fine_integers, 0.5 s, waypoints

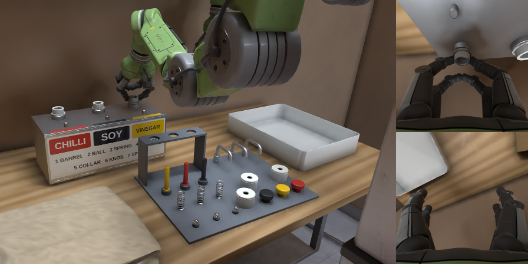R 718 -233 257, 0 0 -100, 39 92 0, 126, tips 18 -74 147, 18 74 147, -18 74 147, -18 -74 147. L 690 96 188, 55 -8 -83, 16 99 1, 22, tips 18 19 147, 18 -19 146, -18 -6 142, -18 6 142. Base. Camera -247 537 501, 74 -55 -39, -57 -82 6
71819,-23299,25698,-6184,-30777,-43,12610,1842,-7384,14667,1842,7365,14673,-1842,7365,14673,-1842,-7366,14673,68989,9552,18763,2056,25459,-547,2221,1780,1887,14663,1842,-1934,14602,-1842,-561,14179,-1842,573,14177,0,0,0

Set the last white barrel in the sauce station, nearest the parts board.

71830,-23308,25719,-6184,-30777,-46,12610,1842,-7381,14669,1842,7362,14675,-1842,7362,14675,-1843,-7362,14675,68971,9592,18332,2054,25450,-539,2621,1787,2176,14699,1842,-2145,14637,-1842,-846,14241,-1842,858,14239,7,-1,1
